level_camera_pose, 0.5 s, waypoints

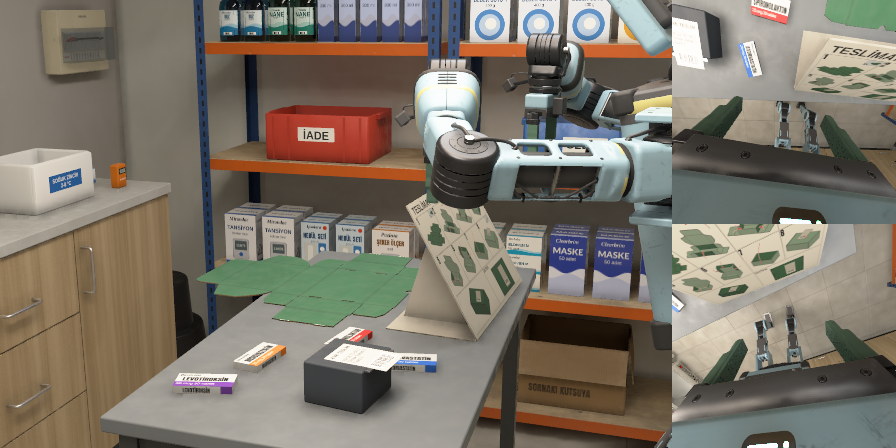R 435 292 1830, 0 100 0, 50 0 87, 110. L 202 329 1588, 0 100 0, 50 0 87, 110. Base. Camera 641, 0 24 97, 100 1 0
R609573707500600500550500587110 L551582647500600500550500587110 B500500500

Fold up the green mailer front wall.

B516470519
